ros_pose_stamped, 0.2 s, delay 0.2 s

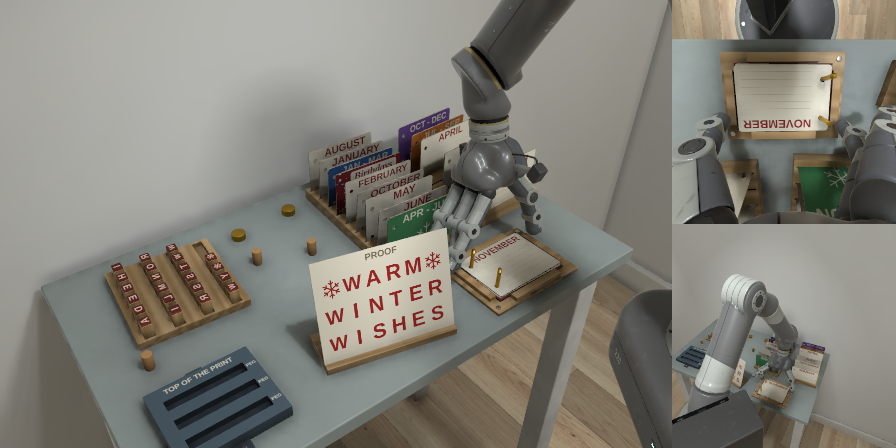R 239 -368 38, -13 20 -97, 83 56 0, 146, tips 0 -86 176, 30 121 160, 0 83 178, -30 121 160. Base. Camera 445 464 692, 5 -80 -60, -100 -4 -2
pose: {position: {x: 0.2392, y: -0.3679, z: 0.0384}, orientation: {x: -0.465, y: -0.877, z: -0.059, w: 0.107}}
gripper: {position: 0.1457}
thumb: {thumb_x: 0.0000, thumb_y: -0.0859, thumb_z: 0.1760}
index: {index_x: 0.0303, index_y: 0.1210, index_z: 0.1603}
middle: {middle_x: 0.0000, middle_y: 0.0831, middle_z: 0.1783}
ring: {ring_x: -0.0303, ring_y: 0.1210, ring_z: 0.1603}
base: {forward: 0.0000, left: 0.0000, turn_left: 0.000}

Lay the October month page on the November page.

pose: {position: {x: 0.2393, y: -0.3678, z: 0.0557}, orientation: {x: -0.466, y: -0.879, z: -0.055, w: 0.087}}
gripper: {position: 0.1452}
thumb: {thumb_x: 0.0000, thumb_y: -0.0852, thumb_z: 0.1761}
index: {index_x: 0.0303, index_y: 0.1233, index_z: 0.1578}
middle: {middle_x: 0.0000, middle_y: 0.0829, middle_z: 0.1784}
ring: {ring_x: -0.0303, ring_y: 0.1233, ring_z: 0.1578}
